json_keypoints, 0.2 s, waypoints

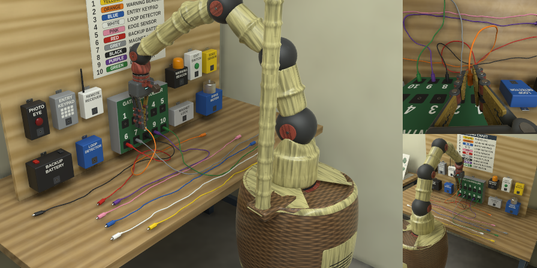R 637 198 944, 3 2 -100, -25 97 1, 12. Base. Camera -887 1087 1733, 71 -55 -43, -61 -79 0
{"arm": {"points": [633.1, 195.8, 1063.8, 641.3, 182.1, 943.8, 633.2, 213.5, 944.0]}, "base": [0.0, 0.0, 0.000]}

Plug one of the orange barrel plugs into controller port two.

{"arm": {"points": [665.5, 174.0, 1061.8, 672.3, 164.9, 941.9, 667.9, 184.8, 941.9]}, "base": [-0.5, 0.4, 0.000]}
